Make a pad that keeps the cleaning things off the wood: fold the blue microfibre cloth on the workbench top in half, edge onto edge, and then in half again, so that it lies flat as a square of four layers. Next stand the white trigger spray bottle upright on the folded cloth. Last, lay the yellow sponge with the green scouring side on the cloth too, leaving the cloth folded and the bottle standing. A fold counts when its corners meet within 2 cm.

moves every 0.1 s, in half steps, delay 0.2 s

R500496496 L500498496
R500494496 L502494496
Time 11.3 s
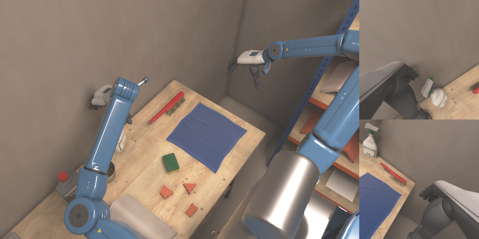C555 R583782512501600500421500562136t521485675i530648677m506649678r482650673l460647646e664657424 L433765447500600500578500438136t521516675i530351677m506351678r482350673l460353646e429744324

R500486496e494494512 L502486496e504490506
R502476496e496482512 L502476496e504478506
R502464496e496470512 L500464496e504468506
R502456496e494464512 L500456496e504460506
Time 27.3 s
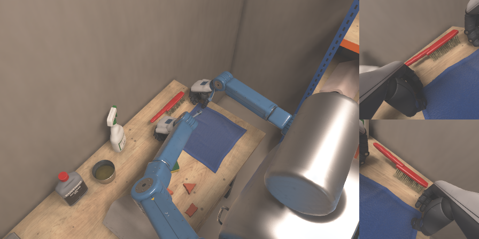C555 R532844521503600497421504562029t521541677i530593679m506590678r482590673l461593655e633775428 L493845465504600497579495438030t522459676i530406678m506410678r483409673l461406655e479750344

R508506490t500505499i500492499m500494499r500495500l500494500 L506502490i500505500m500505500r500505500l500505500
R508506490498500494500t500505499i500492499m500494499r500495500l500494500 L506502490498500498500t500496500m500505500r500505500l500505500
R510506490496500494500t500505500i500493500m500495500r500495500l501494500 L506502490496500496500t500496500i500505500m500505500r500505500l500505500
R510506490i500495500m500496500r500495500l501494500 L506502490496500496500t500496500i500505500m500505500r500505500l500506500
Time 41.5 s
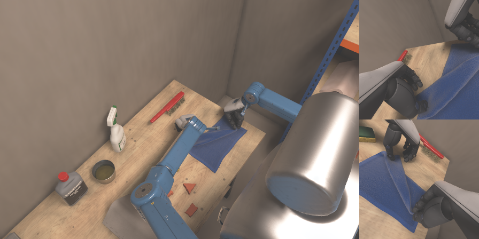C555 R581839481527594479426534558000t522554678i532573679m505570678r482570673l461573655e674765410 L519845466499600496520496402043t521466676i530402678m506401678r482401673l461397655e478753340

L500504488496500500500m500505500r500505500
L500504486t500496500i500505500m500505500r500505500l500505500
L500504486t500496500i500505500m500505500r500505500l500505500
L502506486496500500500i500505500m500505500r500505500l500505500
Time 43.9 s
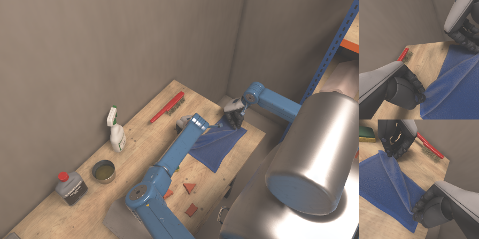C555 R581839481527594479426534558000t522554678i532573679m505570678r482570673l461573655e674765409 L521836458502599489526489404000t522446677i531425679m505428679r482430673l461427655e473753337

hold
hold
hold
hold
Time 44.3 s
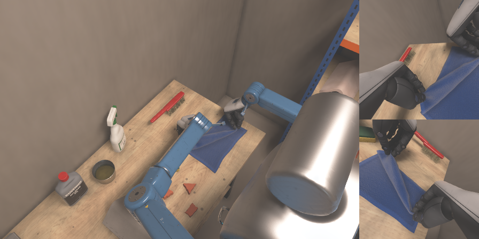C555 R581839481527594479426534558000t522554678i532573679m505570678r482570673l461573655e674765410 L522834457502599488530488405000t522446677i531425679m505428679r482430673l461428655e474753337

hold
hold
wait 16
L504488484498492498500
L510478472496484496500
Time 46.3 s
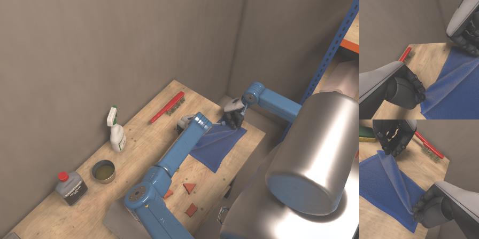C555 R581839481527594479426534558000t522554678i532573679m505570678r482570673l461573655e674765409 L522834457502599488530488405000t522446677i531425679m505428679r482430673l461428655e474753337

L517472458494478496500
L521470450492474496500
L525474446490472494500e506510494
L527482446490472494500e510512496
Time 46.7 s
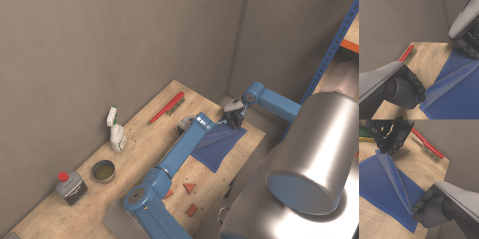C555 R581839481527594479426534558000t522554678i532573679m505570678r482570673l461573655e674765409 L525829450507599485542484411000t521446677i531425679m505428679r482430673l461428655e473755335

L529492444490472494500e516518494
L533502442488472494500e522524490
L533514444488474494500e526526490
L531524448490474494500
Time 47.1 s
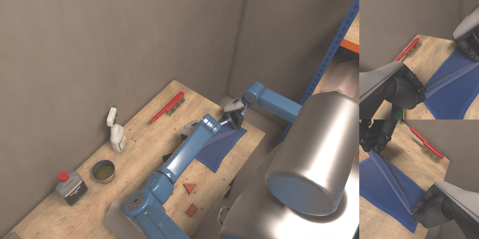C555 R581839481527594479426534558000t522554678i532573679m505570678r482570673l461573655e674765410 L531827439515597482558477422000t521446677i531425679m505428679r482430673l461428655e474759331

L529534454490474494500
L525542458490476494500
L520544468492480496500
L516538476494484496500
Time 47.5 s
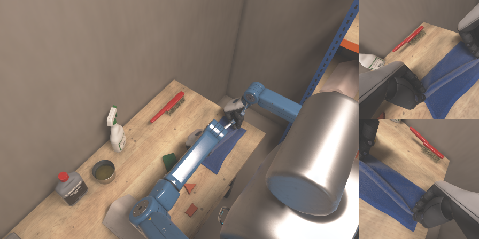C555 R581839481527594479426534558000t522554678i532573679m505570678r482570673l461573655e674765410 L537834430524595480570469436000t521446677i531426679m505428679r482430673l461428655e480766328

L510520486496490498500
L502506492
L500498496
hold
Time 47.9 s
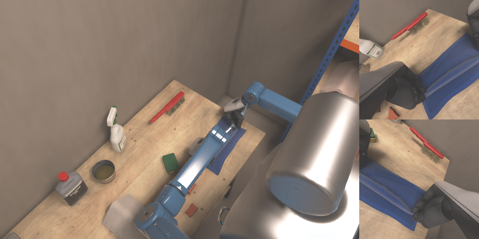C555 R581839481527594479426534558000t522554678i532573679m505570678r482570673l461573655e674765410 L540839427527594479574466442000t521446677i531426679m505428679r482430673l461428655e483769326

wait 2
R500494498t502529489i496485494m501494497r500502500l500502500 L498494498t504472489i497513494m501508495r500498500l500497500
R498490498t501511495i497500498m501506499r500509500l500507500 L498492500t502489495i498500498m500495498r500490500l497489501
R496488500t500490499i499514500m501515500r499525502l499519500 L494488502t501509499i499485500m500479502r500479501l499483501
R494486502t500482500i500515499m501519500r500518500l498521500 L492486502t501518500i499489498m501485499r501484500l501483500
R492488506t500479501i500514499m500516500r501509498l500515500 L488488506t501520501i500482500m501486499r501490499l501489499e494488512
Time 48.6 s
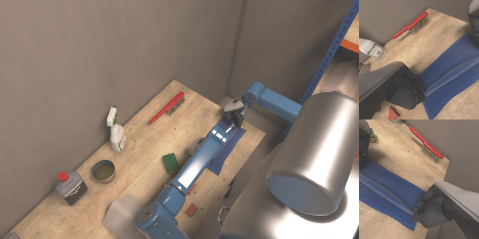C555 R580839481527594479426534558000t521556676i530577679m506575678r482576673l461578655e674765410 L540839427527594479574466442001t520445676i530422678m505423678r482423673l459420656e483769326

R490490506t500490500i500511499m500511500r500505499l501508499 L488492508t500510501i500490501m500493499r500493499l501491499
R490498506t500498500i500506500m500505500r500505500 L488498508t500502500
R490504506 L490504506t500499500m500499500
R492508502t500501500 L492510502
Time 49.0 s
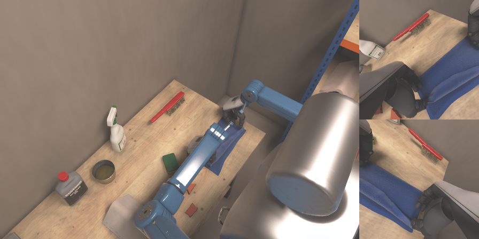C555 R578837483527594479426535558037t521537677i530595678m506595678r482595673l461598655e672765412 L537837429527594479574466442038t521463677i530404678m506405678r483405672l461402655e482767327

R494510500 L494510500
R498506498 L498506498
hold
hold
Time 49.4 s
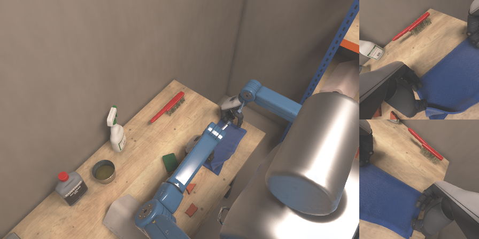C555 R577839484527594479426535558037t521538677i530595678m506596678r482596673l461599655e670766413 L535839430527594479574466442037t521463677i530404679m506405678r482404672l461401655e482768327

hold
hold
R500474498502508500500t500496500i500504500m500504500r500504500l500504500 L496474494
R502452498504516500500t500493500i500507500m500507500r500508500l500507500 L490448488502502500500e466472509
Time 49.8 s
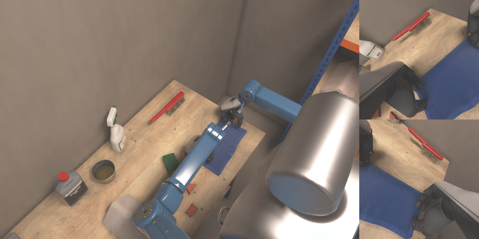C555 R577839484527594479426534558037t521537677i530595678m506596678r482596673l461599655e671766413 L536839430527594479574466442037t521463677i530404679m506405678r482404672l461401655e482768327

R502438498506526502500t500492500i500508500m500508500r500508500l500508500 L476426474504506500500e434454505
R502444494506532500500 L459422457504510502500e420456489
R500464494506536500500 L439434439506518504500e415470459
R498484494506536500500 L425450429508524504500e407476435
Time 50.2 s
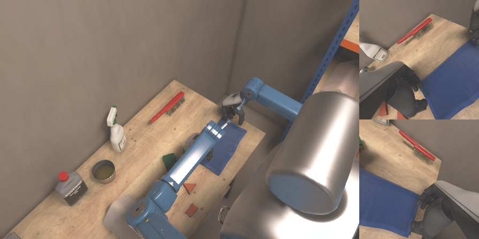C555 R577830484522595478436531570053t521530677i530604678m506604678r482604673l461607655e672766410 L531827426525595480573468439037t521463677i530404679m506405678r482404672l461401655e470761326

R500498496506538500500 L417464423508528504500e403474421
R498500496506538500500 L415466421508528504500e409476411
R498500496508538500500 L415468419508528506500e419482399
R500502496508538498500 L415468419508528506500
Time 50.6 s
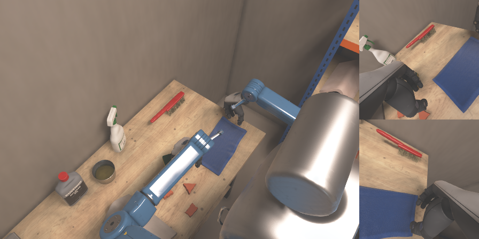C555 R576828484514596477460527588054t521529677i530604678m506605678r482605673l461608655e669772403 L513818409517597484560477423037t521463677i530404679m506405678r482404672l461401655e451757309

R500502494508538498500 L415468419510530506500
R498502494508538500500 L415468419510528504500e424452385
R498502494508538500500 L413468419510528504500e430444381
R498502496508538500500 L413468419510528506500e438440377
